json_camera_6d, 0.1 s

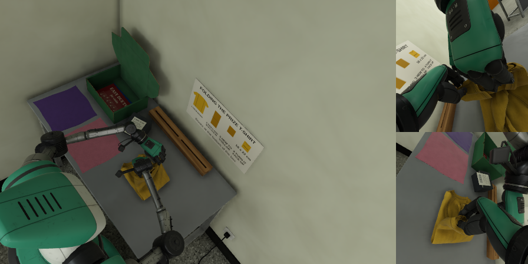R -278 203 1506, 0 67 74, -38 -69 62, 0, tips 14 44 122, 22 57 126, 4 56 125, -13 51 122, -28 53 109. L -201 144 1558, 16 61 77, -83 -34 44, 0, tips 17 -45 122, 22 -60 126, 3 -58 125, -12 -53 122, -27 -54 109. Base. Camera 1534, 19 -53 -82
{"right": {"position": [-0.278, 0.203, 1.506], "rotation": [-0.926, 0.283, -0.250, -0.378, -0.687, 0.620], "gripper": 0.000, "thumb": [0.014, 0.044, 0.122], "index": [0.022, 0.057, 0.126], "middle": [0.004, 0.056, 0.125], "ring": [-0.013, 0.051, 0.122], "little": [-0.028, 0.053, 0.109]}, "left": {"position": [-0.201, 0.144, 1.558], "rotation": [-0.533, 0.716, -0.451, -0.830, -0.339, 0.443], "gripper": 0.000, "thumb": [0.017, -0.045, 0.122], "index": [0.022, -0.060, 0.126], "middle": [0.003, -0.058, 0.125], "ring": [-0.012, -0.053, 0.122], "little": [-0.027, -0.054, 0.109]}, "base": [0.000, 0.000, 0.000]}

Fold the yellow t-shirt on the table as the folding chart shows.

{"right": {"position": [-0.300, 0.187, 1.525], "rotation": [-0.929, 0.278, -0.244, -0.370, -0.683, 0.629], "gripper": 0.000, "thumb": [0.019, 0.069, 0.109], "index": [0.020, 0.039, 0.118], "middle": [0.005, 0.047, 0.121], "ring": [-0.013, 0.051, 0.122], "little": [-0.028, 0.053, 0.109]}, "left": {"position": [-0.224, 0.128, 1.577], "rotation": [-0.538, 0.713, -0.450, -0.822, -0.325, 0.468], "gripper": 0.000, "thumb": [0.017, -0.053, 0.119], "index": [0.021, -0.049, 0.122], "middle": [0.004, -0.052, 0.123], "ring": [-0.012, -0.052, 0.121], "little": [-0.027, -0.054, 0.109]}, "base": [0.000, 0.000, 0.000]}
